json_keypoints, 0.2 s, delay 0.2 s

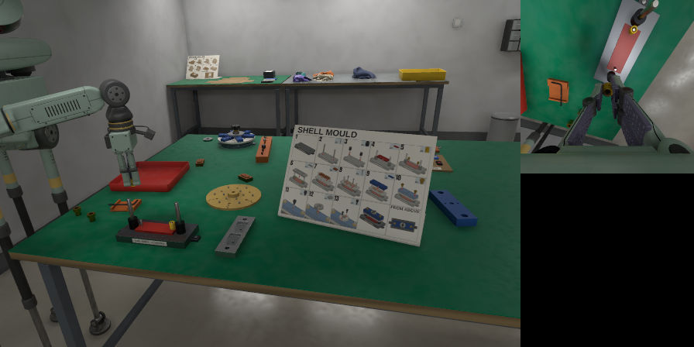R 638 -101 177, 0 0 -100, 37 -93 0, 13. Base. Camera 1231 -901 552, -23 89 -38, 97 23 -5
{"arm": {"points": [638.1, -101.2, 297.1, 632.1, -85.2, 177.1, 644.5, -116.1, 177.0]}, "base": [0.0, 0.0, 0.000]}

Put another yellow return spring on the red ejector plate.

{"arm": {"points": [638.2, -101.5, 297.1, 634.7, -91.7, 177.2, 642.1, -110.3, 177.1]}, "base": [3.6, -15.6, 0.008]}
